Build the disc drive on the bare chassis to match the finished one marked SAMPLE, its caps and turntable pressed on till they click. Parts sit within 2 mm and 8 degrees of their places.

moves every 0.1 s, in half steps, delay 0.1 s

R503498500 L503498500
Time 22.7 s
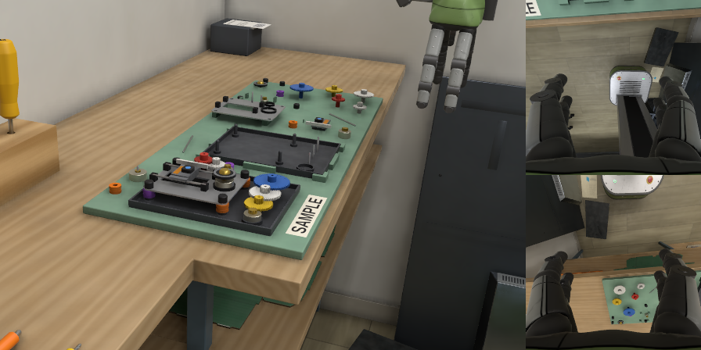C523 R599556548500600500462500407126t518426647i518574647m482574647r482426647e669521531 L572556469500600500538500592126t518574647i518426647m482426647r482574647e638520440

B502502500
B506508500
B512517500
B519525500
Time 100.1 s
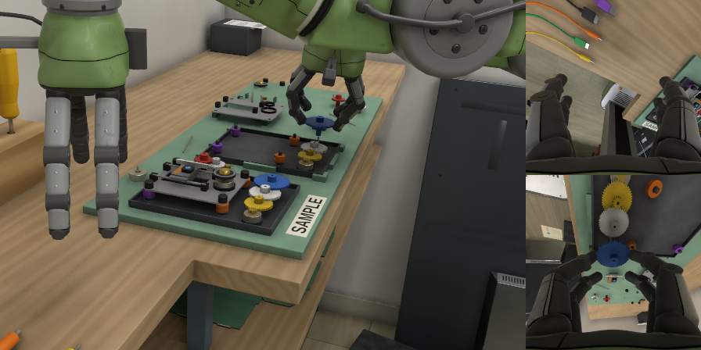C523 R531574487496594535401491513041t518472647i518529647m482526646r482474647e605540480 L468557375500600500485500599126t518574647i518426647m482426647r482574647e541518385

Rt500501499i500497499
hold
R502500501
R502504501
R502506501t500502500e502498501
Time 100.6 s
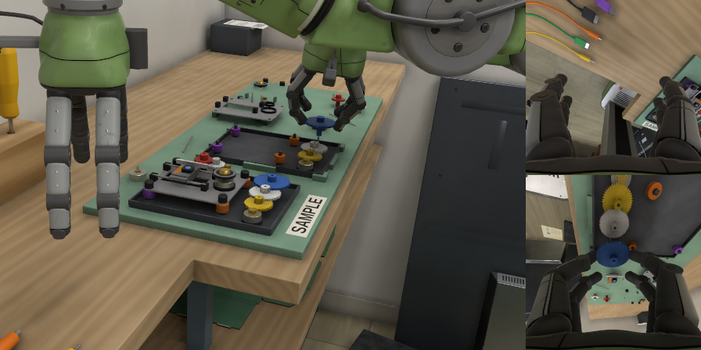C523 R531574487496594535401491513041t518472647i518529647m482526646r482474647e605540480 L468557375500600500485500599126t518574647i518426647m482426647r482574647e541518385

R502506501t500503500i500497500m500499500r500501500e502496501
hold
R503500500
Ri500497499
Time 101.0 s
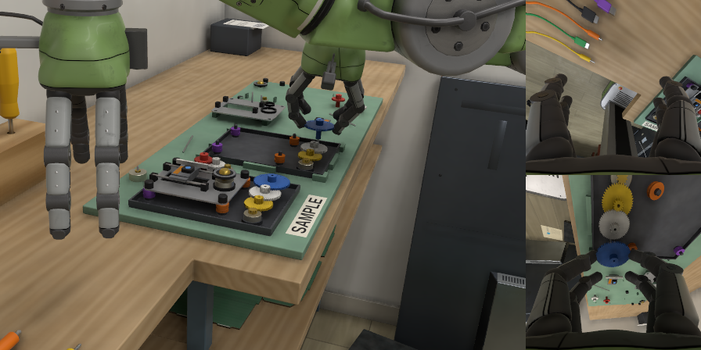C523 R531575487496594535401491513041t518472647i518529647m482525646r482474647e605539480 L468557375500600500485500599126t518574647i518426647m482426647r482574647e541517385

Rt500501500
Rm500501500r500499500
hold
Rt500502499
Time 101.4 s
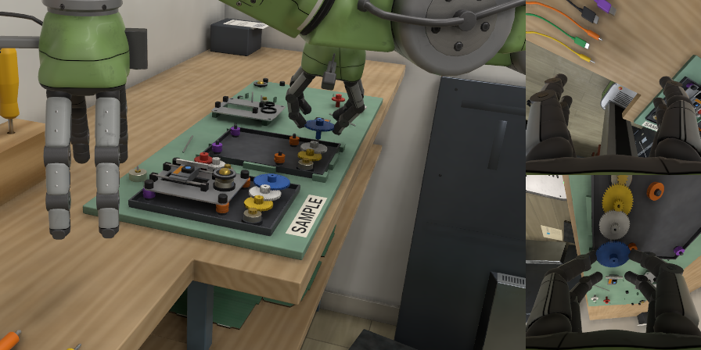C523 R531575487496594535401491513041t518472647i518529647m482525646r482474647e605540480 L468557375500600500485500599126t518574647i518426647m482426647r482574647e541517385

R503504500i500498500
R503510500
R502516501
R502518501
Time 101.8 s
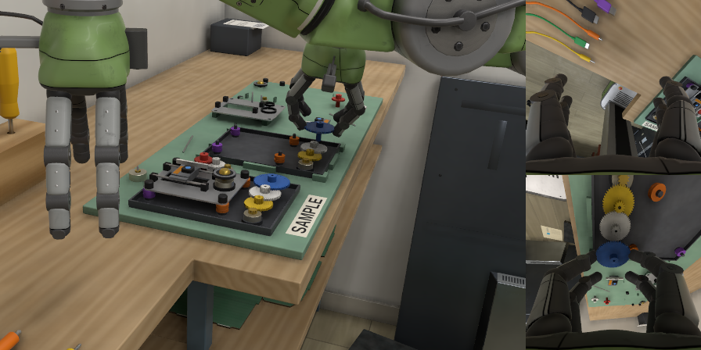C523 R531577487496594535401491513041t518472647i518529647m482526646r482474647e605541480 L468557375500600500485500599126t518574647i518426647m482426647r482574647e541517385

R503516500
R503514500
R502510501
R502508501t500501500i500498500
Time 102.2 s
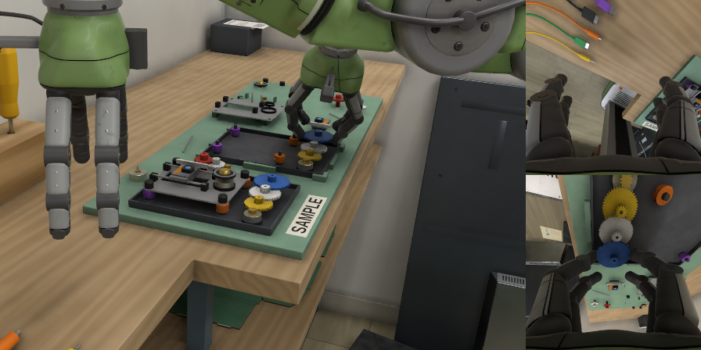C523 R531581487496594535401491513041t518472647i518529647m482526646r482474647e606542480 L468557375500600500485500599126t518574647i518426647m482426647r482574647e541517385

Ri500499500
Rt500499500i500501500
Ri500502500m500502500r500498500
Rt500498500i500503500m500503500r500497500
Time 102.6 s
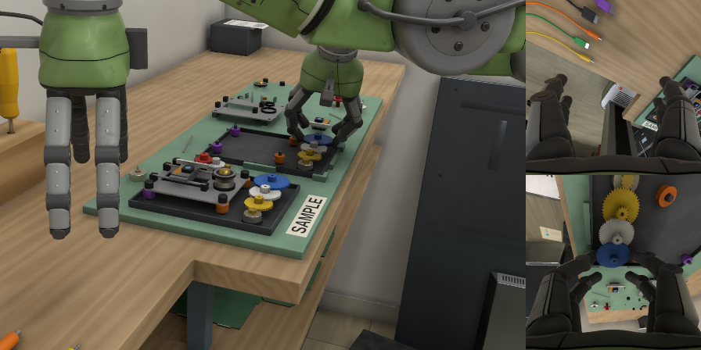C523 R531581487496594535401491513043t518471647i518530647m482526646r482473647e606543480 L468557375500600500485500599126t518574647i518426647m482426647r482574647e541517385

Rt500497500i500503500m500504500r500496500
Rt500496500i500504500m500505500r500494500
Ri500502500m500505500
Rr500497500
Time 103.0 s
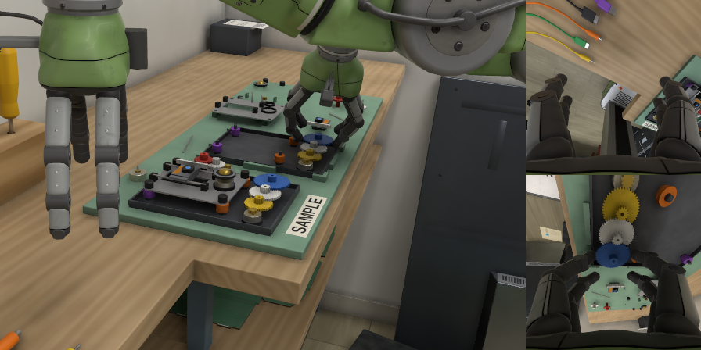C523 R531581487496594535401491513050t518468647i518534647m482531646r482468647e606543480 L468557375500600500485500599126t518574647i518426647m482426647r482574647e541517385

hold
R503496502t500497500i500502500m500503500r500497500
R503474502t500492500i500507499m500508500r500492500
R499456504498496499500t500487500i500513499m500513500r500487500
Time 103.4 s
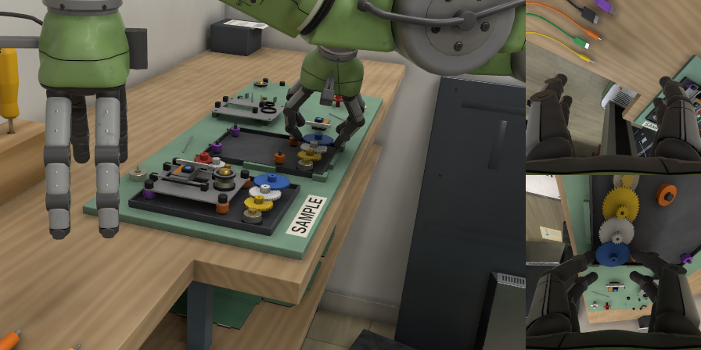C523 R531579487496594535401491513055t518464647i518535647m482535646r482465647e606542480 L468557375500600500485500599126t518574647i518426647m482426647r482574647e541517385

R485466516496482499500t500484500i500517500m500517500r500483500
R474488530491470498500t500482500i500518500m500518500r500482500
R471498540491464498500t500484500i500516500m500517500r500483500
R472498542492462497500m500511500
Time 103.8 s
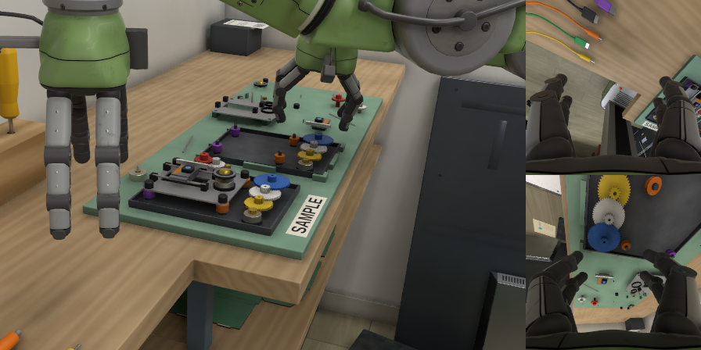C523 R525575493491596528400493493096t518444647i518555647m482555647r482445647e604541480 L468557375500600500485500599126t518574647i518426647m482426647r482574647e541517385

R479500539492464497500
R482500539492464497500
R482498539492462497500i500501500
R476498540492462497500
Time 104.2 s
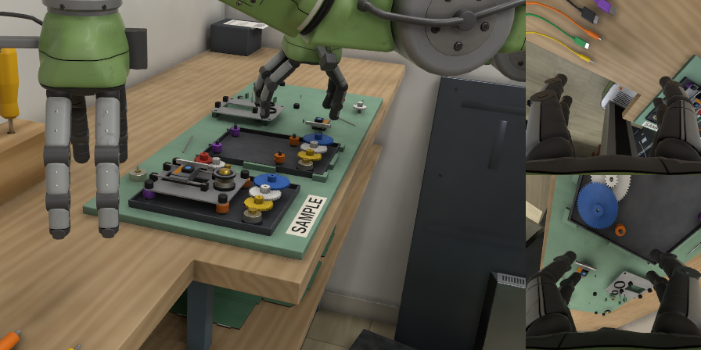C523 R520575501487597519406494466105t518439647i518560647m482561647r482439647e600541481 L468557375500600500485500599126t518574647i518426647m482426647r482574647e541517385

R473500540494464495500
R475500539495464493500
R475498539495462493500
R473498540495462493500
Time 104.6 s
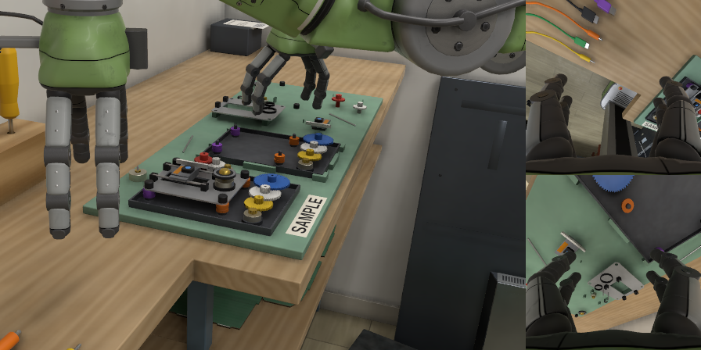C523 R514575510488599510419496441106t518439647i518561647m482561647r482439647e592539485 L468557375500600500485500599126t518574647i518426647m482426647r482574647e541517385

R475498539495464493500
R473498537495464493500
R473500537496464492500
R473502537496464492500
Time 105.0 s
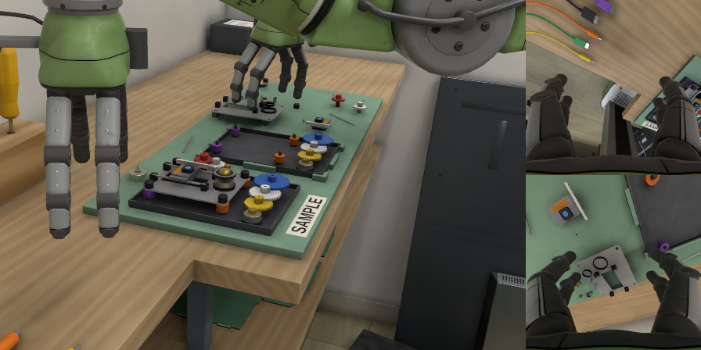C523 R508576518492600503439498421106t518439647i518561647m482561647r482439647e582534490 L468557375500600500485500599126t518574647i518426647m482426647r482574647e541517385

R473506537498462493500
R476512534499464492500
R482520526501468493500
R489526517501472496500
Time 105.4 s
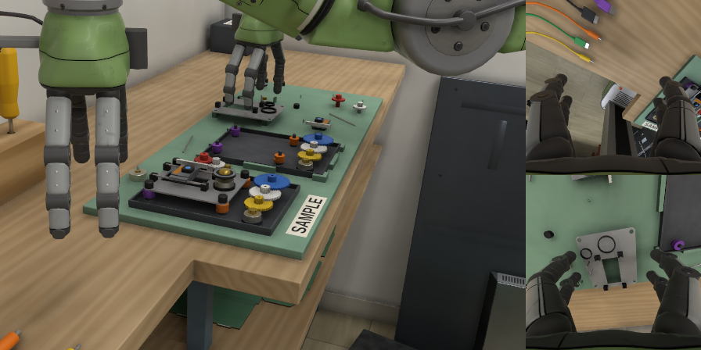C523 R503579525499600500462500407106t518439647i518561647m482561647r482439647e573530495 L468557375500600500485500599126t518574647i518426647m482426647r482574647e541517385

R497518508500484497500
R502506501
hold
hold
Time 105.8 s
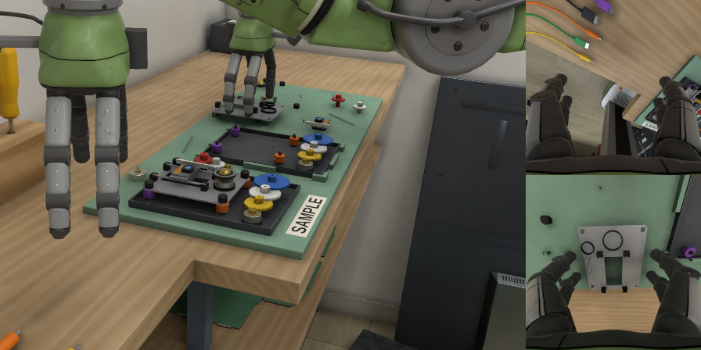C523 R502581526500600500469500405106t518439647i518561647m482561647r482439647e572530496 L468557375500600500485500599126t518574647i518426647m482426647r482574647e542517385

R503506500e500514500
R501512498e500516500
R501512498e500508500
R501510498
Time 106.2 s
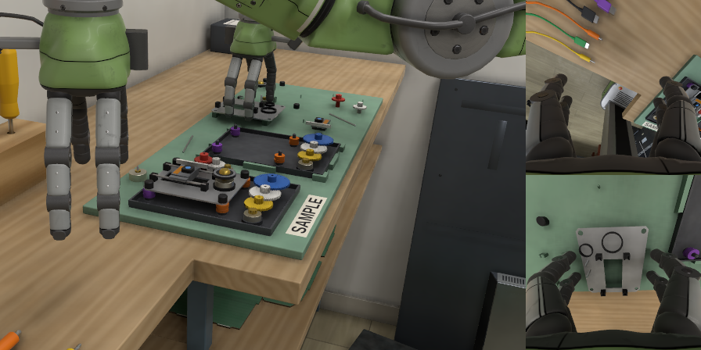C523 R502583526500600500469500405106t518439647i518561647m482561647r482439647e572532496 L468557375500600500485500599126t518574647i518426647m482426647r482574647e541518385

R503508500
R503504500
hold
hold
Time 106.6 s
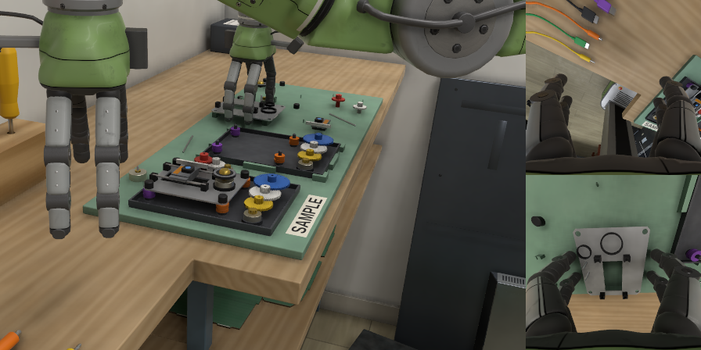C523 R502585526500600500469500405106t518439647i518561647m482561647r482439647e572533496 L468557375500600500485500599126t518574647i518426647m482426647r482574647e541518385

Rt500503500i500497500m500498500r500502500
Rt500505500i500495500m500495500r500507500
Rr500504500
Rt500503500i500495500m500495500r500504500
Rt500502500i500495500m500495500r500504500
hold
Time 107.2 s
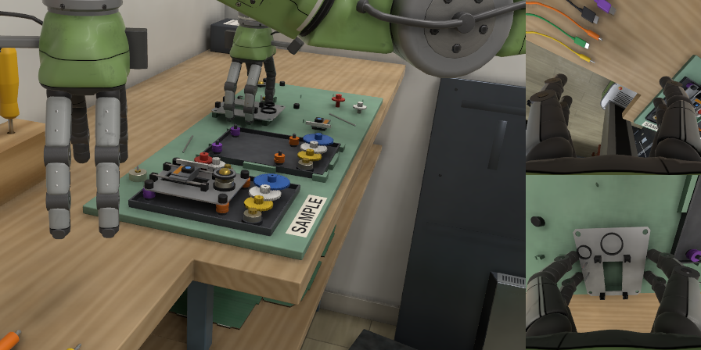C523 R502585526500600500469500405094t518444647i518554646m482554647r482445647e572533496 L468557375500600500485500599126t518574647i518426647m482426647r482574647e541518385

Rt500503500i500499500r500499500
Rt500501500i500495500m500496500r500504500
Rt500504501i500491501m500491501r500509501
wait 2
R502496501t500504500m500493500
R502494501
R502490501i500493500
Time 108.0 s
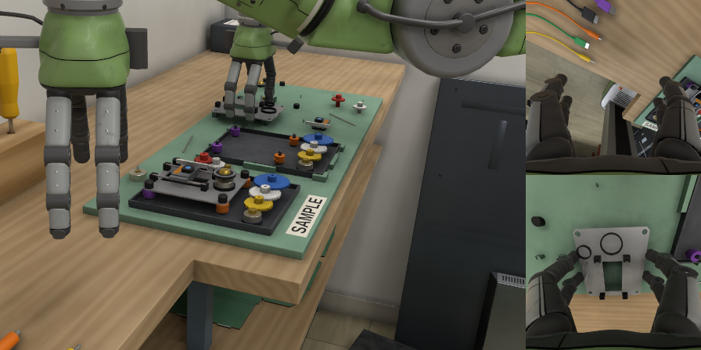C523 R502584526500600500469500405092t518444647i518553647m482553647r482445647e572533496 L468557375500600500485500599126t518574647i518426647m482426647r482574647e541518385

R503486500
R503476492
R504468482
R506470457
